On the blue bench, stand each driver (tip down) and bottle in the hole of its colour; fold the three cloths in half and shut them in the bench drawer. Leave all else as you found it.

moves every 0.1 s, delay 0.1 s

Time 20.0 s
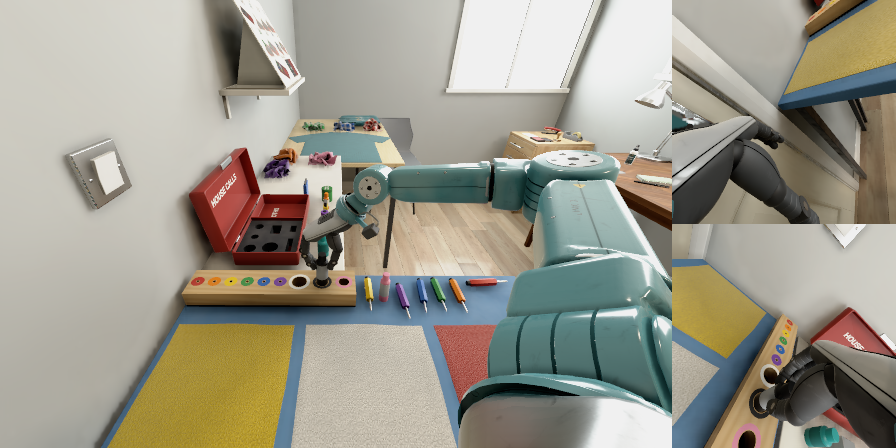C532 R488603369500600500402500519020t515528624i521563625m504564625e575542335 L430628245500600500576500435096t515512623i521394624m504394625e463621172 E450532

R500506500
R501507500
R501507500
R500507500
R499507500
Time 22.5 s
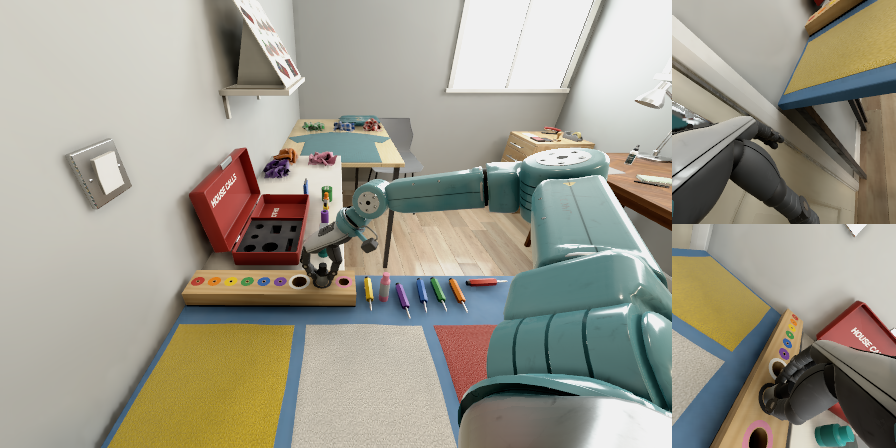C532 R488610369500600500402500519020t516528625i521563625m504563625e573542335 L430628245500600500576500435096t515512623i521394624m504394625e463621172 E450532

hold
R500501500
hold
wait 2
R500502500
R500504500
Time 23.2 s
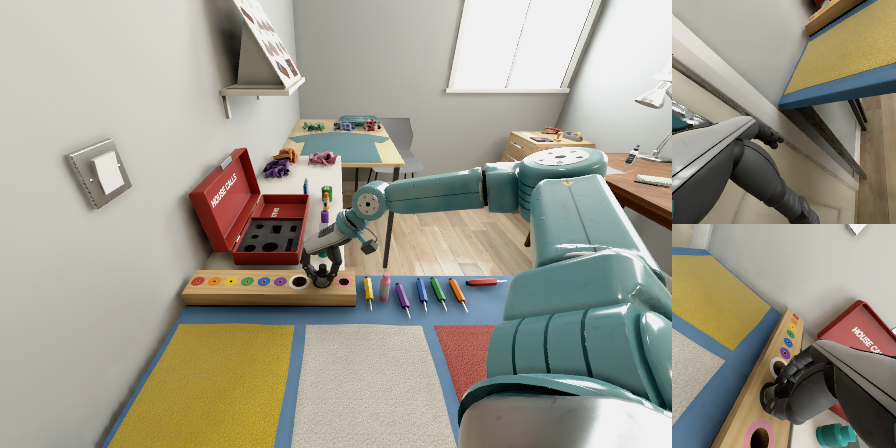C532 R488611369500600500402500519020t516528625i521563625m504563625e573542336 L430628245500600500576500435096t515512623i521394624m504394625e463621172 E450532

hold
Rt500513496i500493498m500494498
Rt500515496i499492498
Ri499491498
Rm501493498
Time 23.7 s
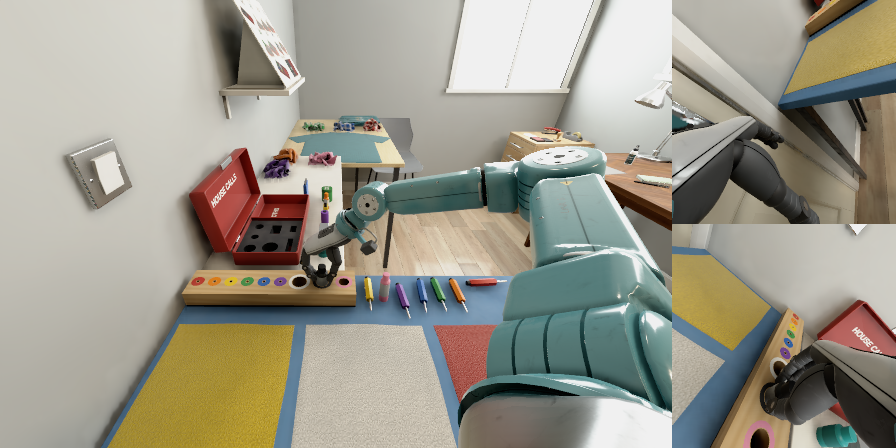C532 R488611369500600500402500519019t516529624i520563625m504563625e573541336 L430628246500600500576500435096t515512623i521394624m504394625e463621172 E450532

Rt500508498i500495499m500497499
R501501500t501500500i501500500m500499500
R502500500t500499500i500501500m500501500
Rt500498500i500502500m500502500
Rt500498500i500502500m500502500
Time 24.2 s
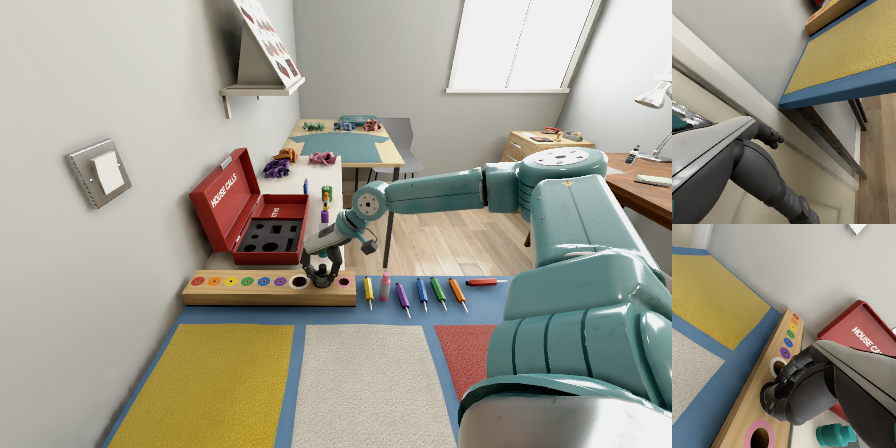C532 R488611369500600500402500519023t516527625i521565625m504565626e573542336 L430628245500600500576500435096t515512623i521394624m504394625e463621172 E450532

Rt500498500i500503500m500503500
Rt499493500i500508500m500509500
hold
hold
Ri500502500
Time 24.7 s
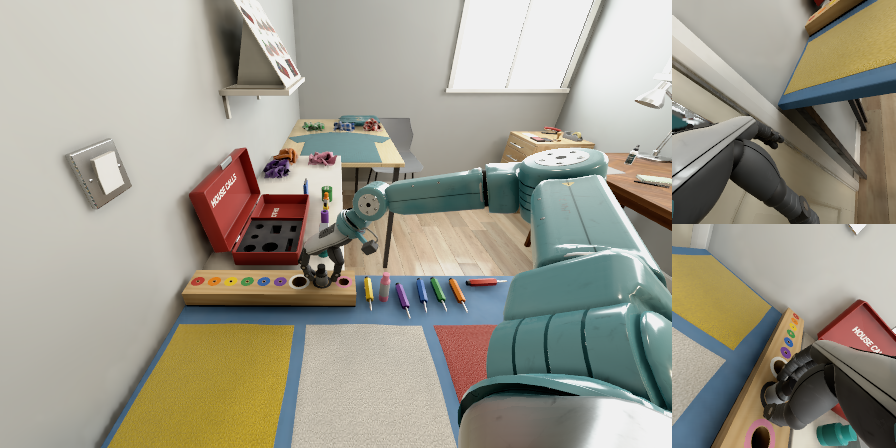C532 R488611369500600500402500519038t515521625i521573625m504574626e573542336 L430628245500600500576500435096t515512623i521394624m504394625e463621172 E450532

R499499500
R499495500
R500489500
R501482500
R501477500
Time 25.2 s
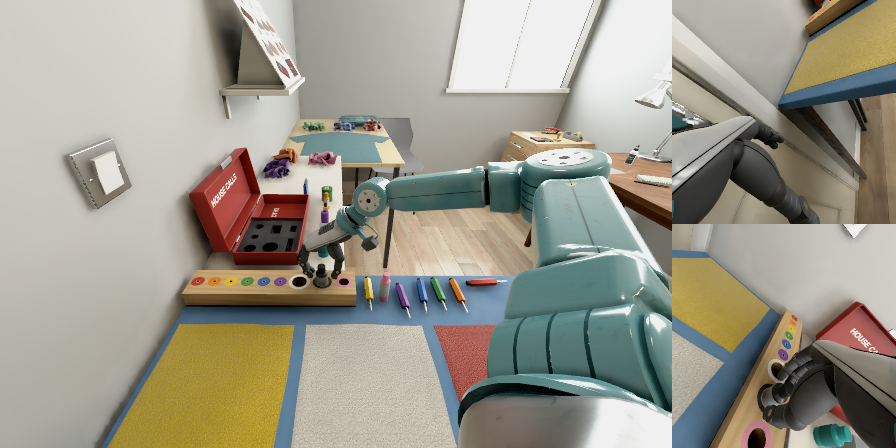C532 R488608369500600500402500519040t515519625i521574625m504575626e574542335 L430628245500600500576500435096t515512623i521394624m504394625e463621172 E450532

R503476499
R509479499m500499500
R520486497
R532492496
R540497495e525540476
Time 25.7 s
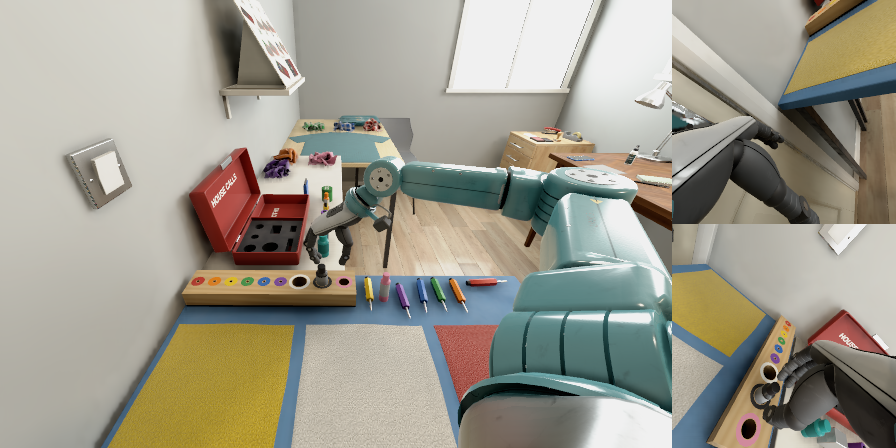C532 R494598368500600500402500518040t515519625i521574625m504574626e579547332 L430628245500600500576500435096t515512623i521394624m504394625e463621172 E450532

R544499495t500501500i500499500e523537473
R545502494e520532472
R542503495
R536507496
R530509498
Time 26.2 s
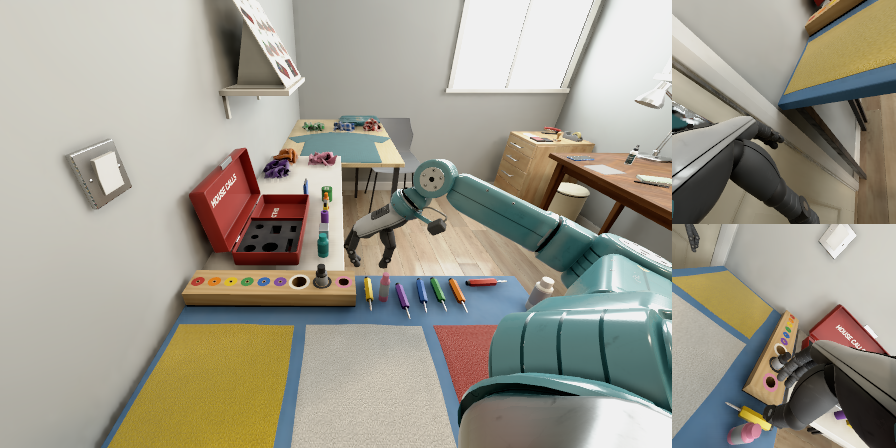C532 R516598365499600500402499519038t515520625i521573625m504574626e591566318 L430628246500600500576500435096t515512623i521394624m504394625e463621172 E450532

R522510499
R514508500
R506505500
hold
hold
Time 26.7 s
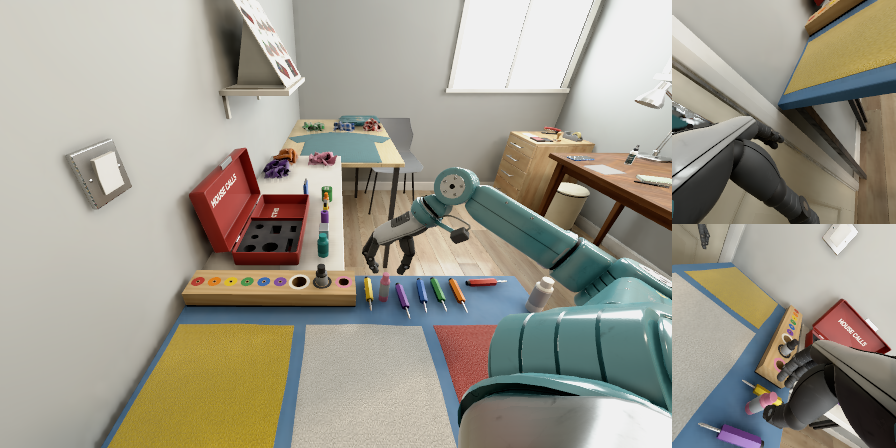C532 R525602365500600500402500518038t515520625i521573625m504574626e593572311 L430628245500600500576500435096t515512623i521394624m504394625e463621172 E450532

hold
R500507500
R500514500t500501500m500499500
R500518500
R500518501
R500518501i500499500
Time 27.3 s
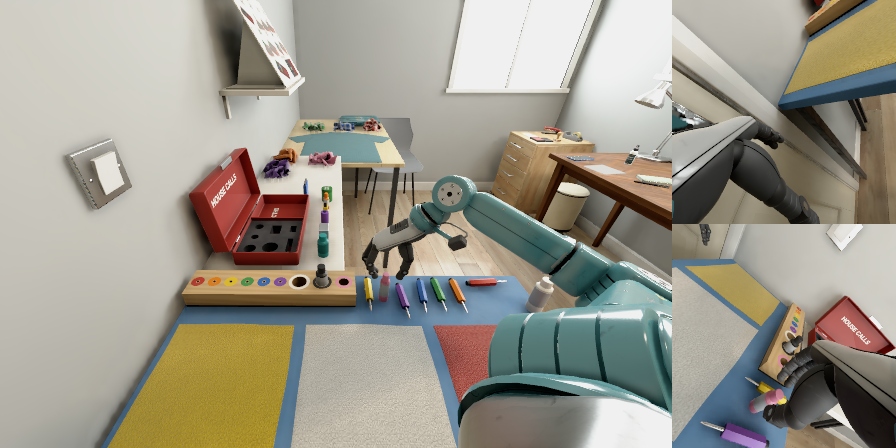C532 R524607364500600500402500518037t515521625i521573625m504573626e594573310 L430628245500600500576500435096t515512623i521394624m504394625e463621172 E450532

R500516500
R500510500
hold
hold
R500500500
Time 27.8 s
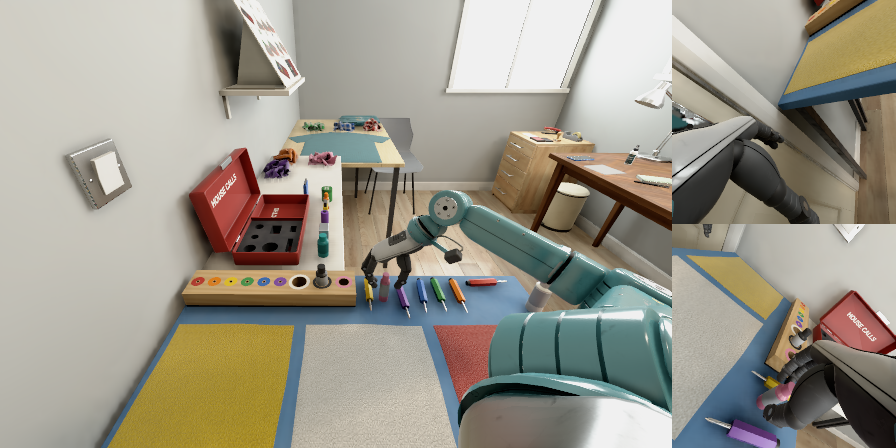C532 R524614365500600500402500518037t515521625i521572625m504573626e593575309 L430628246500600500576500435096t515512623i521394624m504394625e463621172 E450532

hold
Rt500505500i500495500m500494500
hold
Rt500505500i500495500m500494500
Rt500505500i500495500m500494500
Rt500505500i500495500m500494500
Rt500505500i500495500m500494500
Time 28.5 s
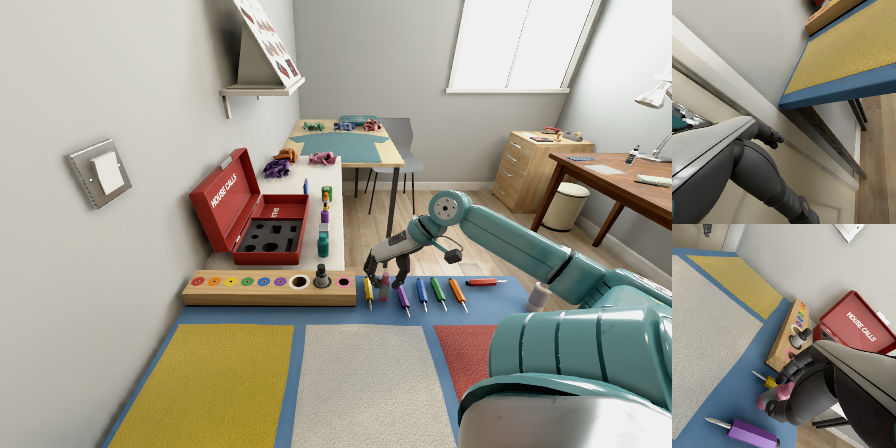C532 R524614365500600500402500518022t516527625i521565625m504564626e593575309 L430628246500600500576500435096t515512623i521394624m504394625e463621172 E450532

Rt500505500i500495500m500494500
Rt499500500i500495500m500499499
Rt500503499i500498500m500498499
Rt500510497i500496498m500496498
Rt501516495i500493497m500494498
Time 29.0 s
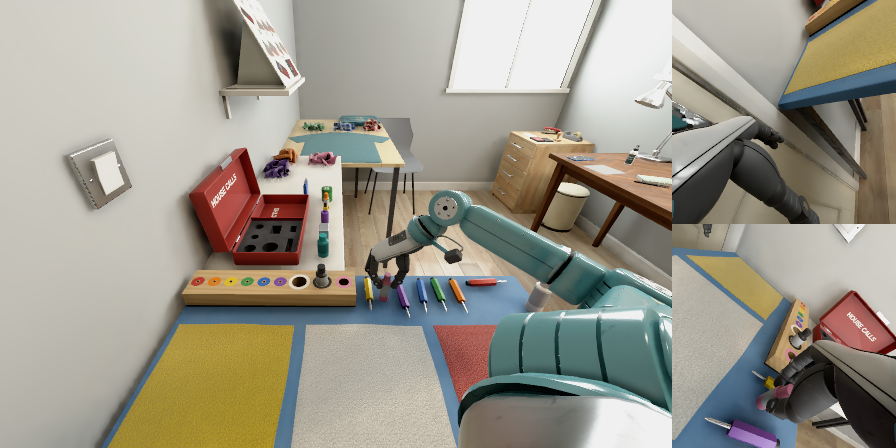C532 R524614365500600500402500518016t515530625i521561626m504561626e593575309 L430628246500600500576500435096t515512623i521394624m504394625e463621172 E450532

Rt501513496i500494497m501495498
Rt501512497
Ri499494498
Rm500494498
hold
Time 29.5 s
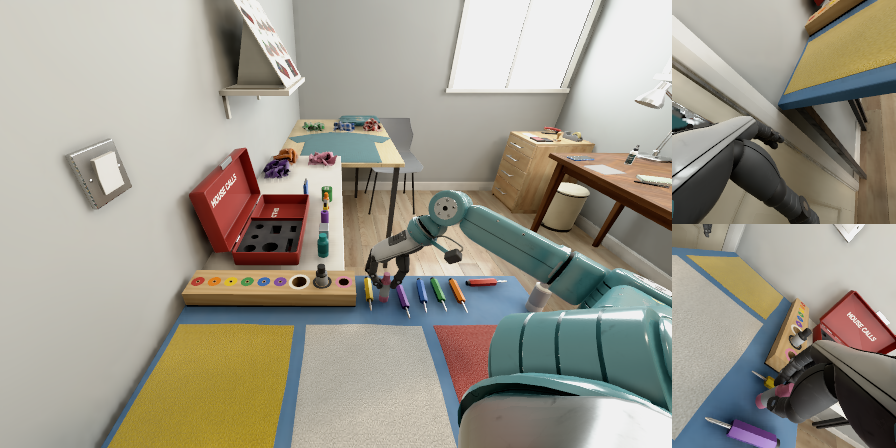C532 R524614365500600500402500518014t516531624i521561625m504561626e593575309 L430628246500600500576500435096t515512623i521394624m504394625e463621172 E450532

hold
R500495500
R500488500
R500481499
R500477499e501491505
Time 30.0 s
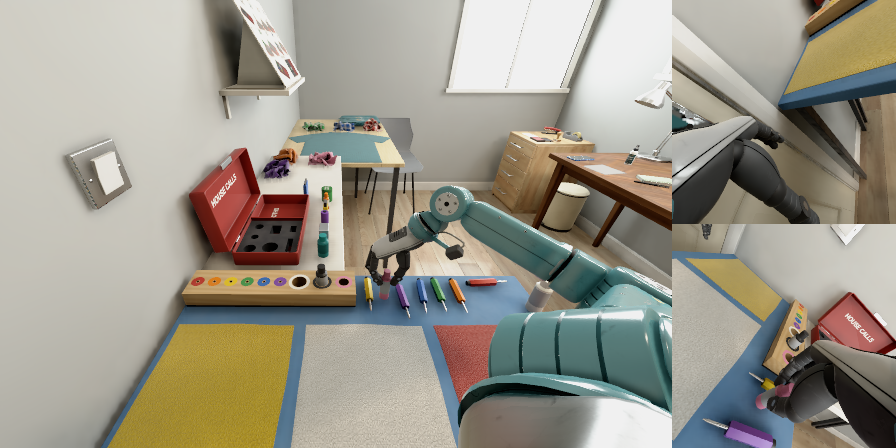C532 R525610365500600500402500518014t516531624i521561625m504561626e593574309 L430628245500600500576500435096t515512623i521394624m504394625e463621172 E450532

R497476500
R493478501
R485484503
R477490504
R470496505
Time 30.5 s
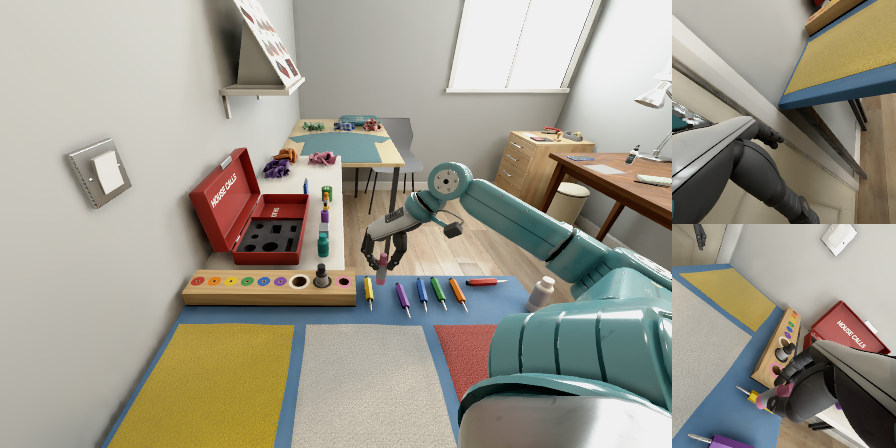C532 R520600365500600500402500518014t516531624i521561625m504561626e593569314 L430628245500600500576500435096t515512623i521394624m504394625e463621172 E450532

R466499506
R466501506t500512497i500493498
R470502505t500513496i500492497
R477504503t500515495i499491497m501493497
R485506502t501516495i499491497
